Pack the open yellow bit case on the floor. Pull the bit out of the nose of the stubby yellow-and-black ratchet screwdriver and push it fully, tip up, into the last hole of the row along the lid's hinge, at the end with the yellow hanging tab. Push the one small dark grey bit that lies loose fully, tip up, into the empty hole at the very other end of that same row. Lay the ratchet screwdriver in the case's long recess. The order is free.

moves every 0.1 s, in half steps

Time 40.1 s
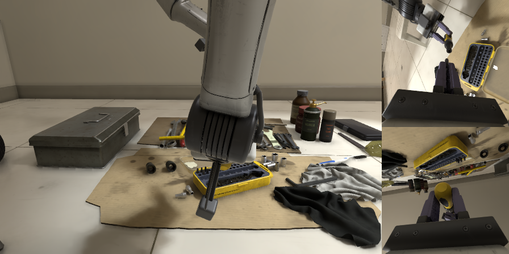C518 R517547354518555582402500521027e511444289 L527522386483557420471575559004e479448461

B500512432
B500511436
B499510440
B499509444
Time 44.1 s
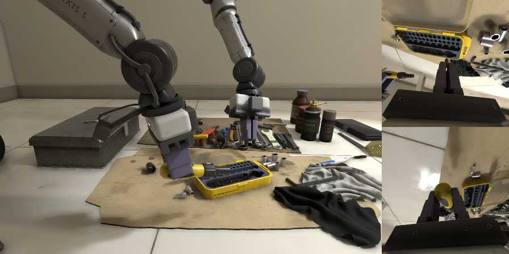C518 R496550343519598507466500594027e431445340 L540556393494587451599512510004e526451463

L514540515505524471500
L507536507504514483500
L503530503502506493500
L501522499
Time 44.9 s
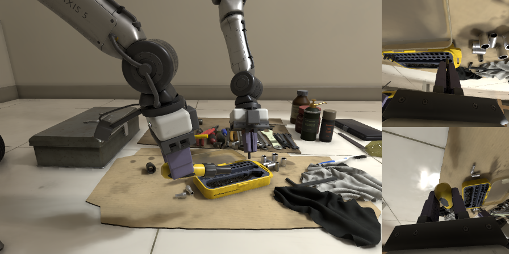C518 R496550343519598507466500594027e431445340 L542565395499588453600502502004e532452455

hold
hold
L500504497500502500500
L499508499
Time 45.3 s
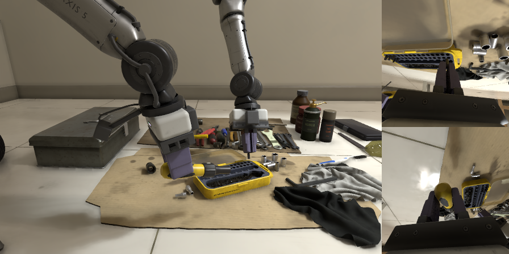C518 R496550343519598507466500594027e431445340 L541565395499588453600501501004e533452454

L500510500
L500512500500502500500
L500510500
L501506501
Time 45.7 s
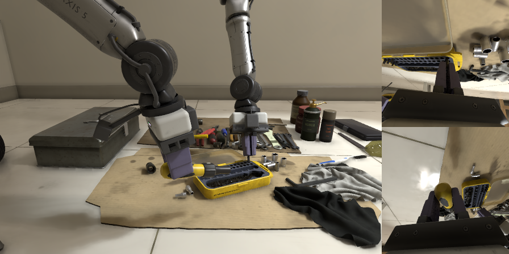C518 R496550343519598507466500594027e431445340 L541567395499588453600501500004e537453451

L501504501
hold
L499500496504500499500
L497502497510500499500e439504493
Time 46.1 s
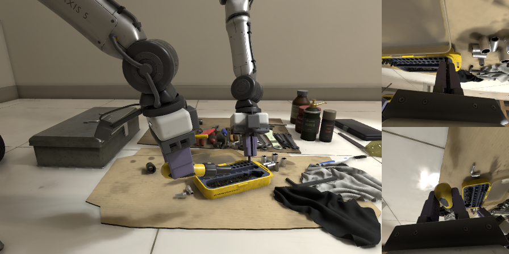C518 R497550343519598507466500594027e431445340 L542567394499589455600501500004e537453450

L494504500518500499500
L496506501525500501500
L500506500531498501500
L500508497534498501500
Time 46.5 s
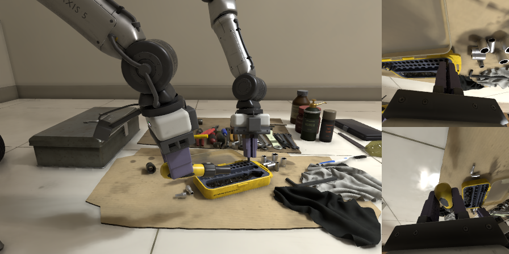C518 R496550343519598507466500594027e431445340 L541568395499595468600502500004e524453445

L499508496535500500500
L499508493533500500500
L500510492527500500500
L500500497497500500500
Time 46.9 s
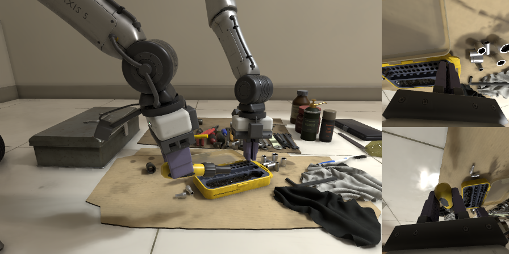C518 R496550343519598507466500594027e431445340 L542569395499600492600501501004e522453435

hold
hold
hold
hold
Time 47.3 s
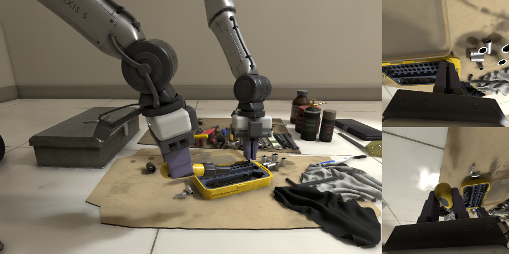C518 R496550343519598507466500594027e431445340 L541569395499599485600501501004e521453438

hold
L499494499
L500486500500498500500
L500482503500492503500
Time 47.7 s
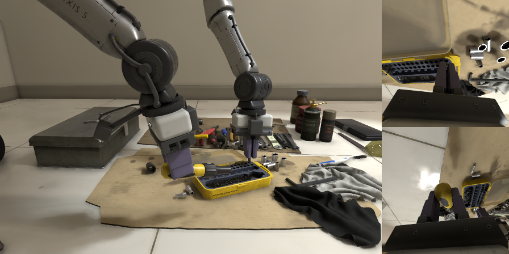C518 R496550343519598507466500594027e431445340 L541567394499599485600502502004e520453439

L500482503501480504500
L501486501501460507500
L501494499500444511500
L501500499499436514500
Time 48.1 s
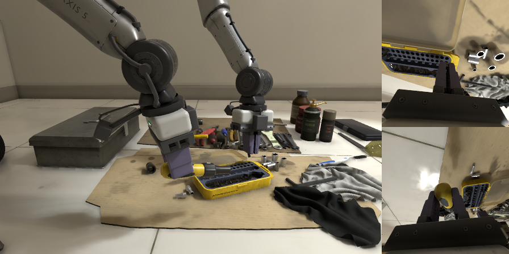C518 R496550343519598507466500594027e431445340 L542565395497599485596507526004e516453440

L501500501502432514500
L501500504502432514500
L501500504502432514500
L501500504502432514500
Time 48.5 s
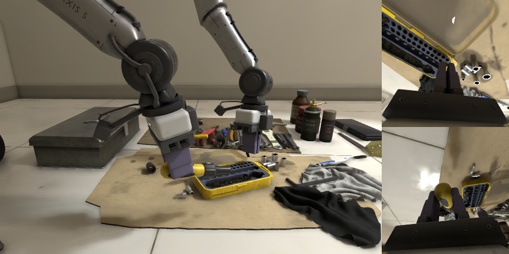C518 R496550343519598507466500594027e431445340 L542565395494598484567516572004e512452436

L501500501502432514500
L503500500504432516500
L503500500504434516500e499498484
L504500502505434514500
